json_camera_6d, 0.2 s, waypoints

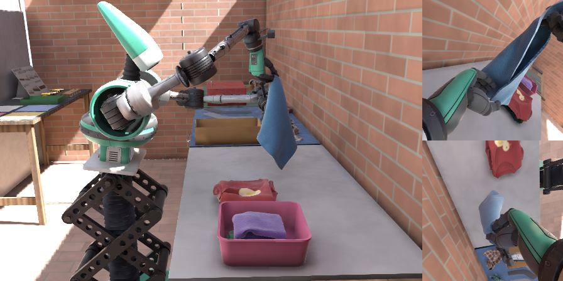R 245 -245 1601, 71 33 62, -36 93 -9, 0, tips 18 42 125, 22 54 127, 5 48 126, -13 47 122, -28 49 110. L 233 -71 1684, -45 61 -65, -86 -12 49, 32, tips 15 -23 124, 21 -70 125, 4 -70 125, -12 -71 121, -28 -73 109. Base. Camera 600, -2 -96 -27
{"right": {"position": [0.245, -0.245, 1.601], "rotation": [0.605, 0.154, -0.781, -0.356, 0.930, -0.093], "gripper": 0.000, "thumb": [0.018, 0.042, 0.125], "index": [0.022, 0.054, 0.127], "middle": [0.005, 0.048, 0.126], "ring": [-0.013, 0.047, 0.122], "little": [-0.028, 0.049, 0.110]}, "left": {"position": [0.233, -0.071, 1.684], "rotation": [-0.226, -0.784, -0.578, -0.862, -0.116, 0.494], "gripper": 0.032, "thumb": [0.015, -0.023, 0.124], "index": [0.021, -0.070, 0.125], "middle": [0.004, -0.070, 0.125], "ring": [-0.012, -0.071, 0.121], "little": [-0.028, -0.073, 0.109]}, "base": [0.000, 0.000, 0.000]}

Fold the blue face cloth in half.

{"right": {"position": [0.244, -0.245, 1.600], "rotation": [0.605, 0.154, -0.781, -0.355, 0.930, -0.092], "gripper": 0.000, "thumb": [0.020, 0.081, 0.102], "index": [0.018, 0.028, 0.114], "middle": [0.005, 0.037, 0.119], "ring": [-0.013, 0.047, 0.122], "little": [-0.028, 0.049, 0.110]}, "left": {"position": [0.225, -0.063, 1.676], "rotation": [-0.226, -0.784, -0.578, -0.862, -0.115, 0.493], "gripper": 0.032, "thumb": [0.015, -0.023, 0.124], "index": [0.021, -0.070, 0.125], "middle": [0.004, -0.071, 0.125], "ring": [-0.012, -0.070, 0.121], "little": [-0.028, -0.073, 0.109]}, "base": [0.000, 0.001, 0.000]}
